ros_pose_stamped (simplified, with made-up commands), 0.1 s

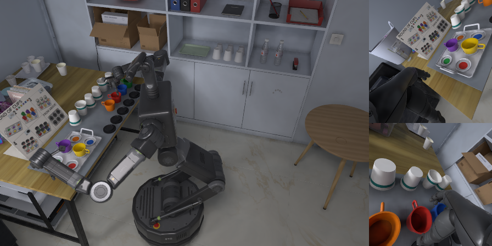R 351 -555 857, 0 0 -100, 50 -86 0, 89, tips 15 -5 124, 24 99 125, 7 99 126, -10 40 66, -21 39 59. L 569 248 935, 0 0 -100, -65 76 0, 96, tips 15 12 123, 21 -106 124, 4 -106 125, -13 -107 122, -28 -104 102. Base. Camera -85 1235 2094, -3 -75 -66, -100 5 -1
right_pose: {position: {x: 0.3511, y: -0.5546, z: 0.8566}, orientation: {x: -0.965, y: -0.261, z: 0.001, w: 0.000}}
right_gripper: {position: 0.0894}
right_thumb: {thumb_x: 0.0151, thumb_y: -0.0055, thumb_z: 0.1243}
right_index: {index_x: 0.0238, index_y: 0.0989, index_z: 0.1253}
right_middle: {middle_x: 0.0067, middle_y: 0.0989, middle_z: 0.1255}
right_ring: {ring_x: -0.0098, ring_y: 0.0402, ring_z: 0.0656}
right_little: {little_x: -0.0214, little_y: 0.0392, little_z: 0.0592}
left_pose: {position: {x: 0.5690, y: 0.2478, z: 0.9351}, orientation: {x: 0.344, y: -0.939, z: 0.001, w: 0.001}}
left_gripper: {position: 0.0960}
left_thumb: {thumb_x: 0.0151, thumb_y: 0.0120, thumb_z: 0.1231}
left_index: {index_x: 0.0211, index_y: -0.1057, index_z: 0.1242}
left_middle: {middle_x: 0.0040, middle_y: -0.1062, middle_z: 0.1253}
left_ring: {ring_x: -0.0125, ring_y: -0.1069, ring_z: 0.1215}
left_little: {little_x: -0.0281, little_y: -0.1044, little_z: 0.1022}
base: {forward: 0.0000, left: 0.0000, turn_left: 0.000}

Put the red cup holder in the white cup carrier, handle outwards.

right_pose: {position: {x: 0.3513, y: -0.5543, z: 0.8504}, orientation: {x: -0.965, y: -0.261, z: 0.001, w: 0.001}}
right_gripper: {position: 0.0892}
right_thumb: {thumb_x: 0.0152, thumb_y: -0.0045, thumb_z: 0.1243}
right_index: {index_x: 0.0237, index_y: 0.0992, index_z: 0.1252}
right_middle: {middle_x: 0.0067, middle_y: 0.0990, middle_z: 0.1255}
right_ring: {ring_x: -0.0099, ring_y: 0.0405, ring_z: 0.0652}
right_little: {little_x: -0.0212, little_y: 0.0393, little_z: 0.0593}
left_pose: {position: {x: 0.5689, y: 0.2478, z: 0.9352}, orientation: {x: 0.344, y: -0.939, z: 0.002, w: 0.001}}
